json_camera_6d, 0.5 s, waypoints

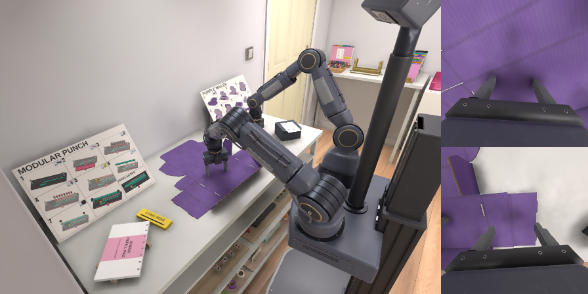R 176 -32 1326, 2 87 50, 68 -38 63, 85. L -19 122 1226, 5 84 55, 94 -22 25, 80. Base. Camera 1594, -6 -84 -54
{"right": {"position": [0.176, -0.032, 1.326], "rotation": [-0.736, -0.325, 0.594, 0.677, -0.378, 0.632], "gripper": 0.085}, "left": {"position": [-0.019, 0.122, 1.226], "rotation": [-0.327, -0.502, 0.801, 0.944, -0.221, 0.247], "gripper": 0.080}, "base": [0.000, 0.000, 0.000]}

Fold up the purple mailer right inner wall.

{"right": {"position": [0.190, 0.014, 1.370], "rotation": [-0.737, -0.326, 0.592, 0.676, -0.374, 0.635], "gripper": 0.085}, "left": {"position": [-0.015, 0.137, 1.231], "rotation": [-0.322, -0.490, 0.810, 0.945, -0.221, 0.242], "gripper": 0.080}, "base": [0.000, 0.000, -0.001]}
